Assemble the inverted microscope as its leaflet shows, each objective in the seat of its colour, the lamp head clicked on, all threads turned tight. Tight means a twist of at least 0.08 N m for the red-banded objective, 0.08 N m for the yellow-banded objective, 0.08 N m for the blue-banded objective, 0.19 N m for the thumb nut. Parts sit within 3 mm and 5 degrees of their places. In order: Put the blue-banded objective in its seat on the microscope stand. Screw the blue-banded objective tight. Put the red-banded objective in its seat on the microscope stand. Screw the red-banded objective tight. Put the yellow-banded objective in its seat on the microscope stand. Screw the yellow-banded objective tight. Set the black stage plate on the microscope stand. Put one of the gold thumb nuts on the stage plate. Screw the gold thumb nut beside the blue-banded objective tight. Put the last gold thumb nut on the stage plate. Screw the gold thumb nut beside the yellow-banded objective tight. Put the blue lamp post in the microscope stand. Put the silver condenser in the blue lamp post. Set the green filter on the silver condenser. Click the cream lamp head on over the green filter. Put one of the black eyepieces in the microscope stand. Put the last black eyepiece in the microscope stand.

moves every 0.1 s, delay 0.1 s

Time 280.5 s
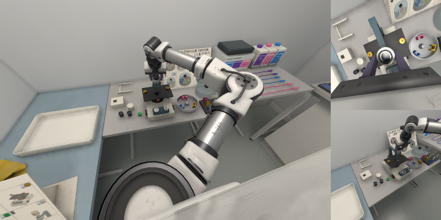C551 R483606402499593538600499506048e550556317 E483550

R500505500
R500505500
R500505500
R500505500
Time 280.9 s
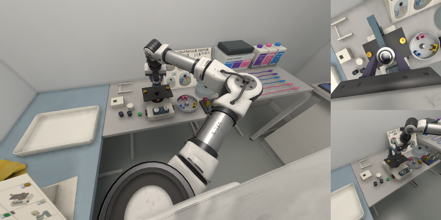C551 R483609402499593538600499506048e550557317 E483550

R500505500
R500505500e501506501
R500504500
R500503500
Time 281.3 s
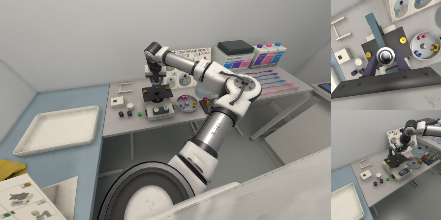C551 R483611402499593538600499506048e550558318 E483550

R500502500
hold
hold
R500500500
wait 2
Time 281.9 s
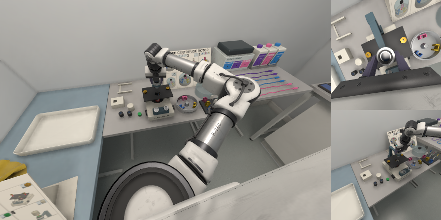C551 R483611402499593538600499506048e550559318 E483550

hold
R500500500500500500514
hold
hold
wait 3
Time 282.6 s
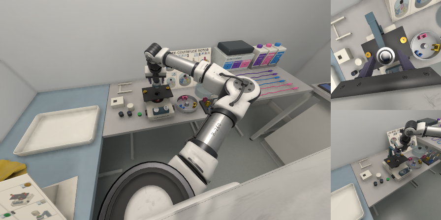C551 R483611402498593538600499506062e550559318 E483550

R500498500
R500494498
R499488494
R497482487
